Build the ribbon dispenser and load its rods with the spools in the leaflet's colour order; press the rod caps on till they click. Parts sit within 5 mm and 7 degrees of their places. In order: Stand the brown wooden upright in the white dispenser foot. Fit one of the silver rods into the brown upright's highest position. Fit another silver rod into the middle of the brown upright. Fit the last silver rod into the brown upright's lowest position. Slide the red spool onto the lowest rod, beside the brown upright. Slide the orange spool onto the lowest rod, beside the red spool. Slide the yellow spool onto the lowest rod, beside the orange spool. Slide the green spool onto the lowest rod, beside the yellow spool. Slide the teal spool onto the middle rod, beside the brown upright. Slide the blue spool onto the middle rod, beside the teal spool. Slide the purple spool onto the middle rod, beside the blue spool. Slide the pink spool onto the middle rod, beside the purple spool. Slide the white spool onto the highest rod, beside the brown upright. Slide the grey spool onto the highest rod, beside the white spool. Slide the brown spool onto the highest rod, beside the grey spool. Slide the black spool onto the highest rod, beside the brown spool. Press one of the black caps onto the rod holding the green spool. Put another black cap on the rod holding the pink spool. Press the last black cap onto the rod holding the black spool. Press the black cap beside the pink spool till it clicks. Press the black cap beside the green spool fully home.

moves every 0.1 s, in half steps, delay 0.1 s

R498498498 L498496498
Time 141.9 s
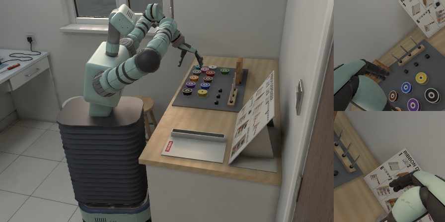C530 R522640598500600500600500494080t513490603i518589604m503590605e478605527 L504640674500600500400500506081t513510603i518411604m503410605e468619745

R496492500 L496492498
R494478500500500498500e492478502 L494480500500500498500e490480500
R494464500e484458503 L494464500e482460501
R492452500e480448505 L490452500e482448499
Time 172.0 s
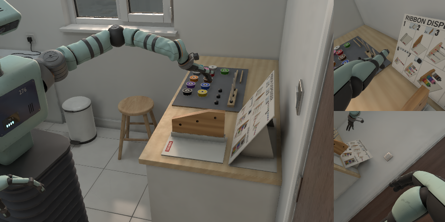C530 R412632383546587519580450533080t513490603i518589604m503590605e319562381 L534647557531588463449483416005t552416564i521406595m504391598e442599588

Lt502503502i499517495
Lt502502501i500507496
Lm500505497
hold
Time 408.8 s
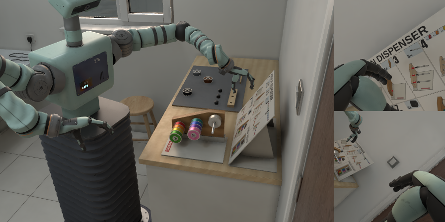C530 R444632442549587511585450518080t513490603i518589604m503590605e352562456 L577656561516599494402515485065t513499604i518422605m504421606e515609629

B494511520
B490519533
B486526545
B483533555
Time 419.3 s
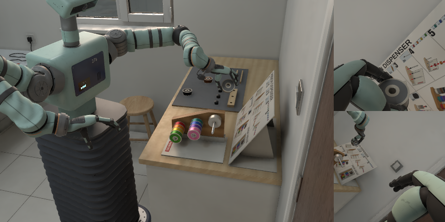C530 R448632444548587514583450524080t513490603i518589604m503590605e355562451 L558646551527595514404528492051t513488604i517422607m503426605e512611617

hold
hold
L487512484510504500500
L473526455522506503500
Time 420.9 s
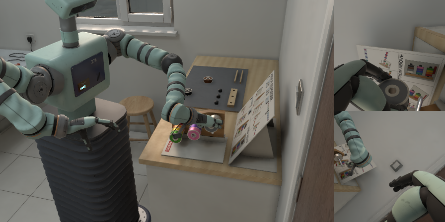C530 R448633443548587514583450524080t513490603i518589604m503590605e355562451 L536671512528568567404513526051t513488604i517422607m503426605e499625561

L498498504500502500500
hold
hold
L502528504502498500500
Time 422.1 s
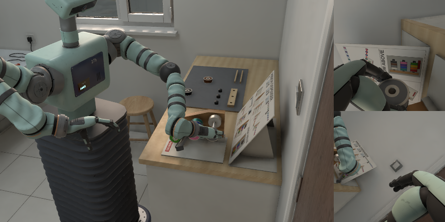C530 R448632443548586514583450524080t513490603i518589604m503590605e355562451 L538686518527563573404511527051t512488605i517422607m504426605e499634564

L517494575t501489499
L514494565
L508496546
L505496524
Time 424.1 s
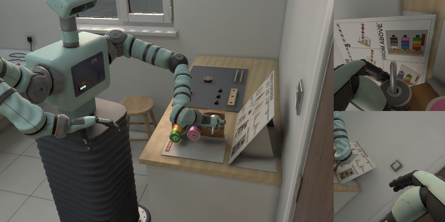C530 R448632443548587514583450524080t513490603i518589604m503590605e355562451 L542684535527562573404511526057t513491605i517421607m504422605e507630578

L491444474496500500500t499508500i501493498
L508448502486496498500
L525454533476492497500i500497499
L536462551470490497500i500499500
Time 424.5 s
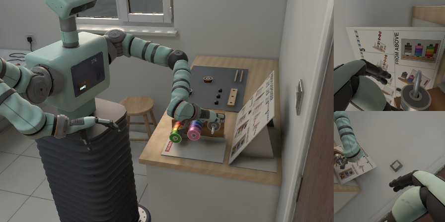C530 R448633443548586514583450524080t513490603i518589604m503590605e355562451 L541673529527566570404513524066t513498605i518417606m504422605e507625576

L542466557468490497500i500500499
L542468559468490497500
L540470557468490497500i500502499
L540470557468492497500i500503500
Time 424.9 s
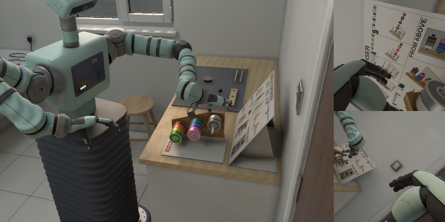C530 R448632443548586514583450524080t513490603i518589604m503590605e355562451 L549667539524579557403519515067t512499605i517418606m504422605e512620593

L540470557468492497500i500503500
L540468557468490497500
L540470557468490497500i500501500
L542470557468490497500
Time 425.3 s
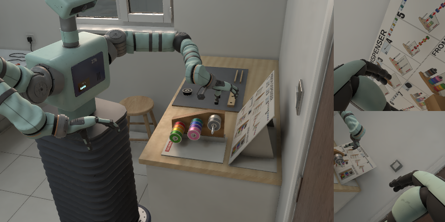C530 R448632443548586514583450524080t513490603i518589604m503590605e355562451 L559660552523591535403524501065t512499605i517421606m504422605e513616611

L542470559468490497500
L540470559468490497500
L538472557468492497500
L532476547472492497500
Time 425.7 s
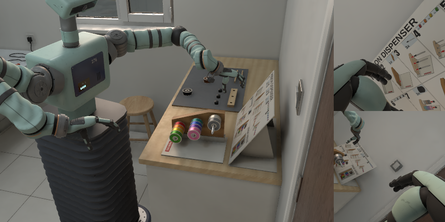C530 R448632443548587514583450524080t513490603i518589604m503590605e355562451 L568655564523596513404524488065t512499605i517421606m504422605e510613626

L525480537480494497500e487486532
L513486522488496498500
hold
L498498500
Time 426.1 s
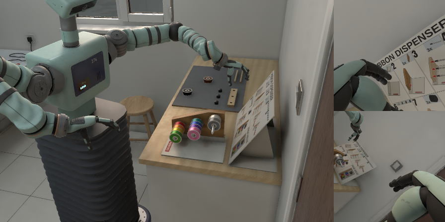C530 R448632444548587514583450524080t513490603i518589604m503590605e355562451 L574651572524597499405524480065t512499605i517421606m504422605e506610634

hold
hold
hold
hold
L498498500
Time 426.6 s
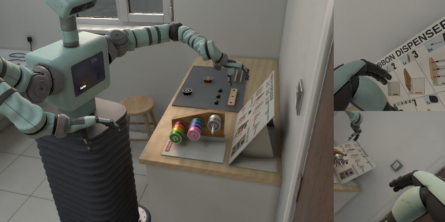C530 R448632443548587514583450524080t513490603i518589604m503590605e355562451 L574651571524597499405524480065t512499605i517421606m504422605e506610634

hold
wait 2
B499502504
B494509515
B488519531
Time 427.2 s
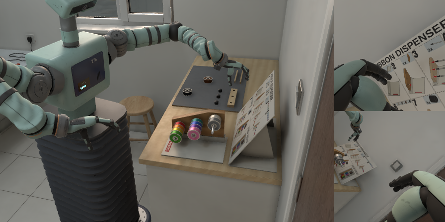C530 R449633444548587514583450524080t513490603i518589604m503590605e356562451 L574651572524597499405524479065t512499605i517421606m504422605e506611635

L498498514 B483529545
B478536557
B474540565
B473541567
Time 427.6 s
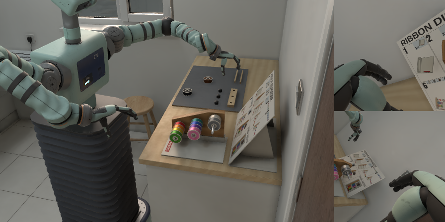C530 R462633465546586521579450535080t513490603i518589604m503590605e369562461 L570651608524597502409524467065t512499605i517421606m504422605e494610663

B474540566
B477537560
B481531550
B486523537
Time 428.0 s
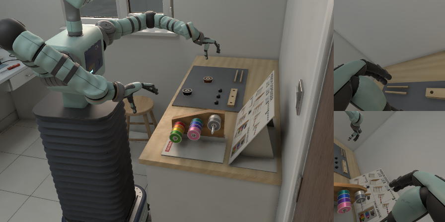C530 R476632498541587528572450549080t513490603i518589604m503590605e386562477 L556651658524597506416523451065t512499605i517421606m504422605e469611700

B492513521
hold
hold
hold
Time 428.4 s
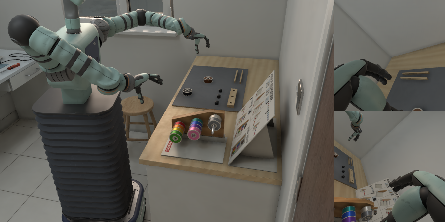C530 R480632516539587531567450555080t513490603i518589604m503590605e392562484 L545651683523597508421523444065t512499605i517421606m504422605e459611712

hold
hold
L495518522490496496500t500504500i500497500m500496500
L501542534482494491500t500509499i500491499m500490500
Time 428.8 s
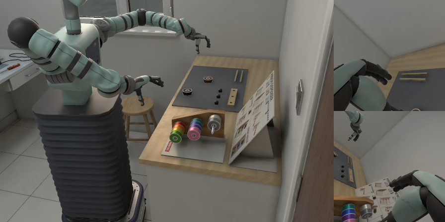C530 R480633513539586532567450555080t513490603i518589604m503590605e392562484 L545651681523597509421524444065t512499605i517421606m504422605e458611712

L503556542478492487500t500509499i500491499m500490500
L502562546474490487500
L502566546472488487500
L500566550474488485500
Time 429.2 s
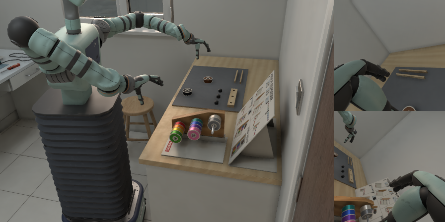C530 R480632514539587532567450555080t513490603i518589604m503590605e392562484 L546663689530595494426520436081t512508604i517412605m504412606e453615717

L500566550474490485500
L502566548472490485500
L502568548472488485500
L502568548472488485500e488538502
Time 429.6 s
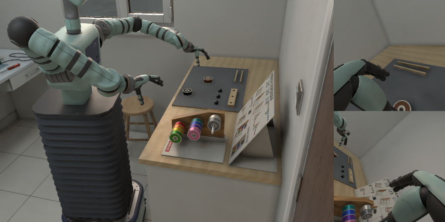C530 R480632514539587532567450555080t513490603i518589604m503590605e392562484 L548678699541589479434513426081t512509604i517412605m504411606e448623719

L502568548472488485500e490542498
L502564546474488485500e488548494
L501554538478490487500
L499542530484494489500
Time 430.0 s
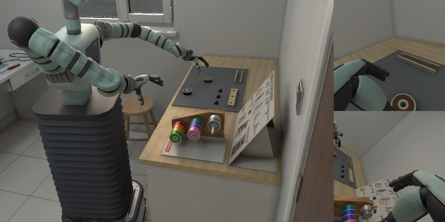C530 R480632514539587532567450555080t513490603i518589604m503590605e392562484 L549694709553578465442503419081t512509604i517412605m504411606e445632719

L499522516492496494500
hold
hold
hold
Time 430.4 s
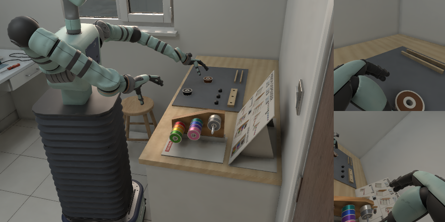C530 R480632514539587532567450555080t513490603i518589604m503590605e392562484 L549700713557572461444500417081t512509604i517412605m504411606e444637718

L506510492t500495501i500503501m500502500
L514524486t500492501i500505501m500504500
L519530485m500504500
L519530483t500495500i500504500m500504500
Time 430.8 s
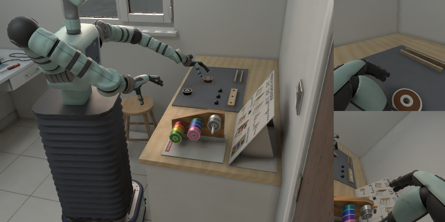C530 R480632514539587532567450555080t513490603i518589604m503590605e392562484 L551703712557572462444500417078t512505605i517415605m504413606e446640715

L517528485t500496500i500504500m500504500
L514524486t500496500i500504500m500504500
L508514492t500496500i500504500m500505500
Lt500496500i500504500m500505500
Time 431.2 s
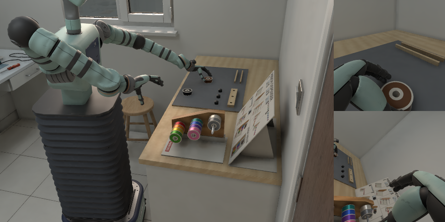C530 R480632514539587532567450555080t513490603i518589604m503590605e392562484 L555710709557572461444500417067t512499605i517420606m504418605e451646709

Lt500496500i500503500m500505500
L498496500t500496500i500504500m500505500
Lt500496500m500505500
Lt500496500i500504500m500505500
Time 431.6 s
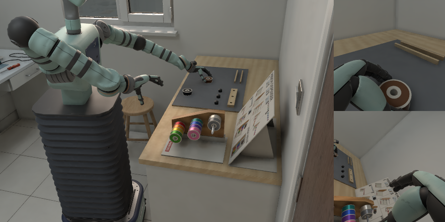C530 R480632514539587532567450555080t513490603i518589604m503590605e392562484 L556710708557572462444500417057t512494605i517425606m504424605e451647708

Lt500496500i500504500m500505500
Lt500501500m499500500
Li500499500m500500499
L498492500t500494500i500502500m500502500
L498472498502500500500t501488499i500505499m500504499
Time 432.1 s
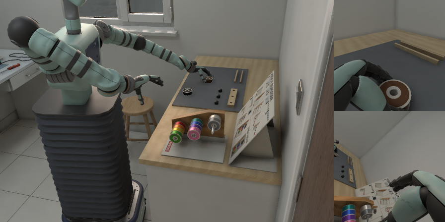C530 R480632514539587532567450555080t513490603i518589604m503590605e392562484 L556710708557573462444500417054t512494605i517428606m503427605e452647708

L496448494504500502500t501485499i500508500m500505500
L495436480508504504500t501487499m500506499e499452526
L491434464516508509500t501486498i500510499m500507499
L490436448522510513500i500510499
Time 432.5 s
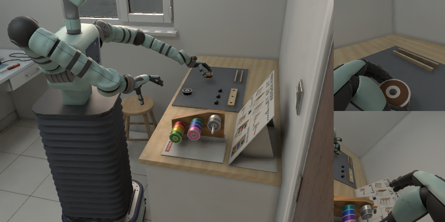C530 R480632514539587532567450555080t513490603i518589604m503590605e392562484 L555700705555576465443503418050t513491605i517429606m503428605e451640712

L488436438526512515500i500509499
L488438436527514517500
L488438436529514517500
L488438436530514515500
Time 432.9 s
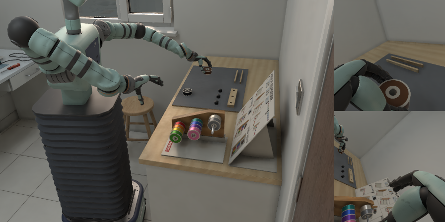C530 R480632514539587532567450555080t513490603i518589604m503590605e392562484 L553689694545586475436511424050t513491604i518430605m503428605e453631714

L488440434528514515500e531468481
L488442434527512517500e535468475
L490440436529512517500
L490440436529514517500
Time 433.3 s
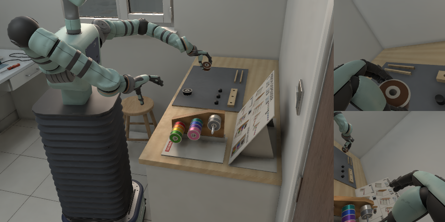C530 R480632514539587532567450555080t513490603i518589604m503590605e392562484 L550676681533594491428518433050t513491604i518430605m503428605e459624711

L488440434527514517500
L488440434528512515500
L488440434530512515500
L488440434530512515500
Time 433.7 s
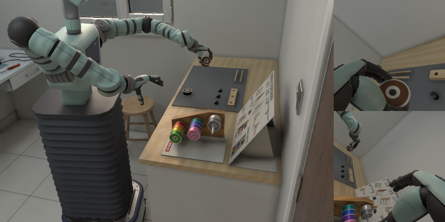C530 R480632514539587532567450555080t513490603i518589604m503590605e392562484 L548664667521597509419522445050t513491604i518430605m503428605e466619703

L488442438528512515500
L488450446524510513500
L489462458518508511500
L495478478510504506500
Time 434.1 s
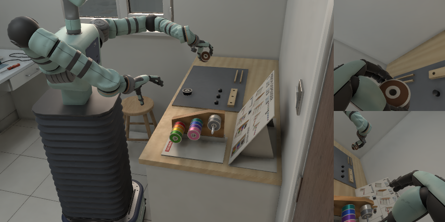C530 R480632514539587532567450555080t513490603i518589604m503590605e392562484 L545651653511595529412523459050t513491604i518430605m503428605e474614692

hold
L498496502
hold
hold
